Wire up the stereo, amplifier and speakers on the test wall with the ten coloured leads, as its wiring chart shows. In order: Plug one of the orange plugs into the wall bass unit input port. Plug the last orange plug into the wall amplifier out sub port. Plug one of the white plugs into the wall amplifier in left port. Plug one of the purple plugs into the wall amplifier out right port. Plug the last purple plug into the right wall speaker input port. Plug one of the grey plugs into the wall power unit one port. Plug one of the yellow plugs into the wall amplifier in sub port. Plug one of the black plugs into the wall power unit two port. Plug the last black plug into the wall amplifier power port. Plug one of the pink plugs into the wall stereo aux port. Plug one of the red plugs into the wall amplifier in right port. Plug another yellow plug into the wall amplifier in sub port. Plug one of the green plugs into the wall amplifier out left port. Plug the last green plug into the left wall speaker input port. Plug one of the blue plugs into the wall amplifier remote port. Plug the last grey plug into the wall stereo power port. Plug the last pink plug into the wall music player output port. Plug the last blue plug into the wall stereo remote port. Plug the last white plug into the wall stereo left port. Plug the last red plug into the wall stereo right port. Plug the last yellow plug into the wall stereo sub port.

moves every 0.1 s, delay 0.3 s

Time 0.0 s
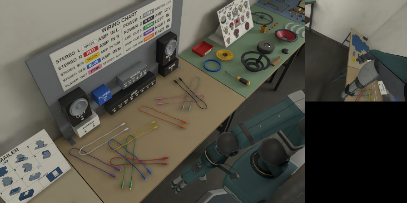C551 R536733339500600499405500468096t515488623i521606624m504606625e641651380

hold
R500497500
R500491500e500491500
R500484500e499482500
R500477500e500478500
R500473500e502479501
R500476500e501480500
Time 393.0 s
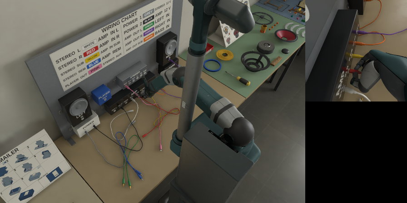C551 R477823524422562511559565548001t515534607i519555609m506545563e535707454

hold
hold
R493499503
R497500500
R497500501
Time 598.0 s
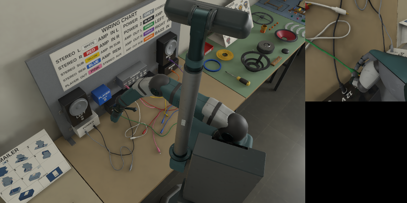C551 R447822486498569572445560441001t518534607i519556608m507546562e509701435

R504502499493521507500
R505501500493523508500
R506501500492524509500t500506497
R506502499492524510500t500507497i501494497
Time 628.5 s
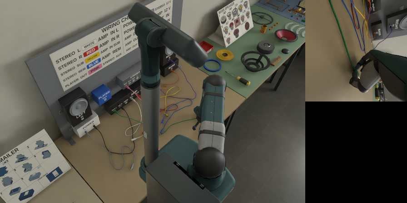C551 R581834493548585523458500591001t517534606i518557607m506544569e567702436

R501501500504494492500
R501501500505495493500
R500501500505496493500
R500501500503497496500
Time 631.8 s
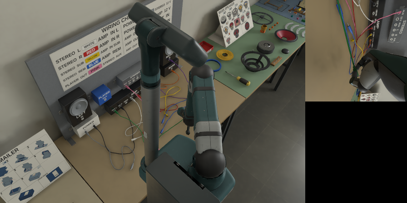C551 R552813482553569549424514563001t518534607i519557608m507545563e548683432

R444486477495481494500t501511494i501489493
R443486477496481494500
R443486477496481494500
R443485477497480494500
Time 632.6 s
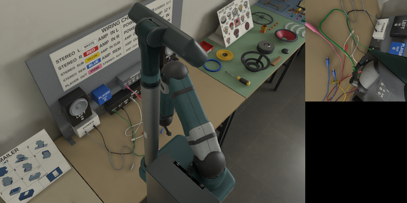C551 R504801464533567566407535510001t518535606i519557608m507545563e520666416

R442485476498481494500
R443486476498481493500
R443485476498482493500
R443485476499482494500
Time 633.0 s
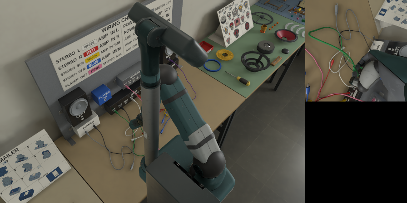C551 R480795454519567571412544482001t518535606i519557608m507545563e509660405

R443485476499483494500
R444486476499484494500
R446487478500485494500
R449492485500487495500
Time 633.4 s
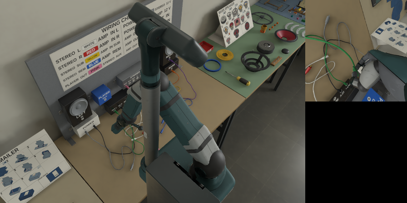C551 R455788444506568573426552458001t518535606i519557608m507545563e502657394

R452500494500490496500
R460510507
R470517517500500500500
R477517520
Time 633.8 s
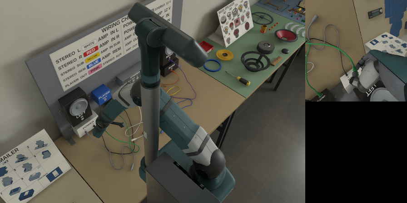C551 R431783437495568573442558442001t518535606i519557608m507545563e494660388

R480513519500501501500
R483509516500501501500
R487506514
R491503510500501500500
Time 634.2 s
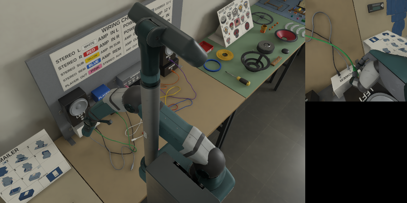C551 R417789443494569573445559440001t518535606i519557608m507545563e487672391

R494502506
R496500503t501508496i502492495
R498500501501500501500t500505498i501495497m500500499
hold
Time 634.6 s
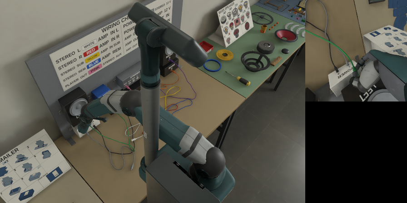C551 R411792449496569572445559441001t518535606i519557608m507545563e484681394

R500500500
hold
hold
R499500501498502499500
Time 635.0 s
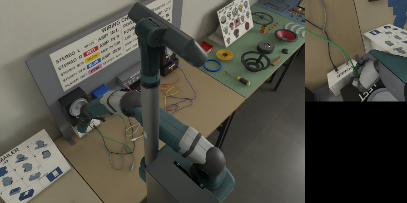C551 R410792450495568573444559441001t518535606i519557608m507545562e484682394

R497500503497504498500
R496500504498503498500
R496500504499501499500
R497499503
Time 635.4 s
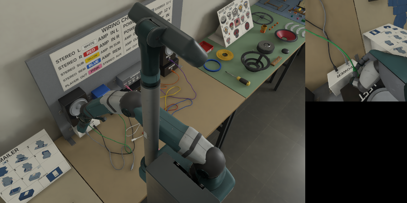C551 R410792450497569572443558442001t518535607i519557608m507545562e484683394

R497499503
R497500503
R496500504
hold
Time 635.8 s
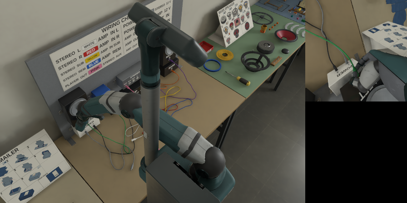C551 R408792452500571571443558442001t518535607i519557608m507545562e483686395

Rt501505498i501494497
Rt501506497i501493496
Rt501508496i501492495
Rt501509496i502491495
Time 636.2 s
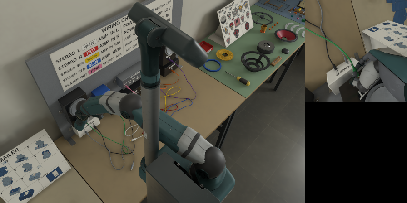C551 R407793453500571571443558442001t518535606i519557608m507545562e482687396

Rt502513493i503488492m500500501
R500499501t502519489i504482488
R499498502t503520488i505481487
R497497504t503521487
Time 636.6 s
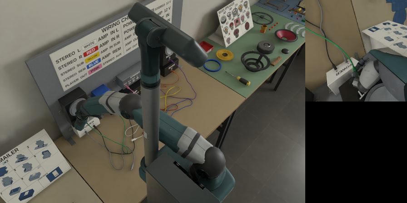C551 R407792453499571571443558442001t518535606i518557608m507545562e482687396

R495497506i505481486
R495498507
R496499507i505480486
R496499506
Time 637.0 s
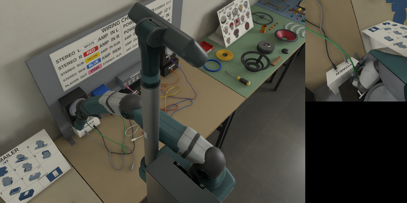C551 R406792453500571571443558442001t518535606i518557608m507545563e482688396

R495499506
R494499505
R494498505t500519488
R494497506
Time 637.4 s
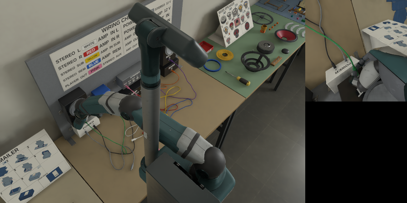C551 R405792454500571571444558442000t520536606i518557608m507545563e482690396

hold
R495497506
R496498506
hold
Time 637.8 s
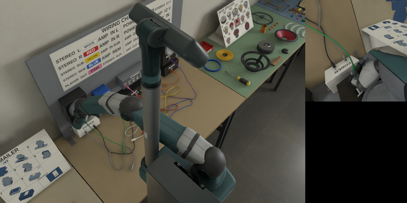C551 R404792455500571571444558441000t522536606i518557608m507545563e481692396

hold
R498498503
R500499501t498515491i503485491
R500500500t499505497i501494497
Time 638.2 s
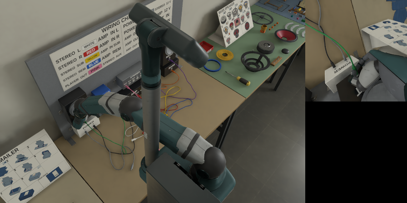C551 R404792455500571571444558441000t522536606i518557608m507545563e481692396

Rt500499500i500501500
Rt500497500i499503500
Rt501496501i500504499
Ri500503500
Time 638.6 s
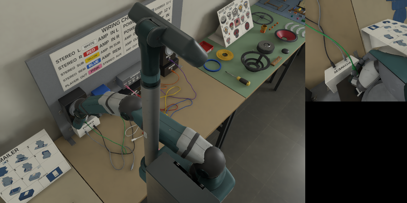C551 R404792455499570571443558442000t522536606i518557608m507545563e482691396

Rt500498500
Rt499500499i500502500m500500502
Rt497500500m500499505
R504500497t496500500m500498507
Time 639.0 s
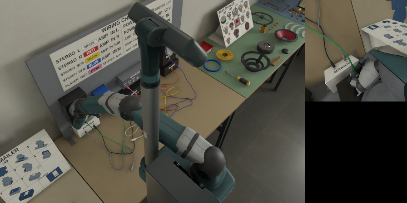C551 R404792455500570571443558442006t523531607i518561608m507545563e482691396

R508500494m500499507
R510500492t498500500m500500506
R510500493
R506500496t499500500
hold
